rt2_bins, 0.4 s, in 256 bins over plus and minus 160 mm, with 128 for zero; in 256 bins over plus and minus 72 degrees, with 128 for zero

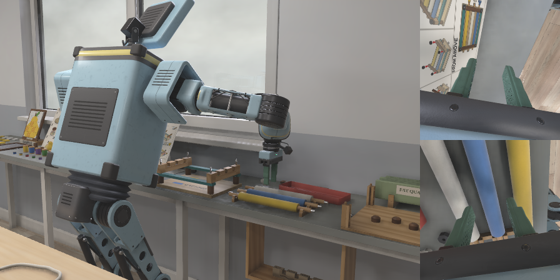R 378 -447 853, -1 0 -100, -100 3 1, 48. L 400 299 932, 0 0 -100, -100 3 0, 40. Base. Camera -1098 -1169 1274, 81 56 -16, 57 -82 1

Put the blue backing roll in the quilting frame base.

0 127 128 121 128 128 128 145 128 128 128 128 128 128 162 128 128 128
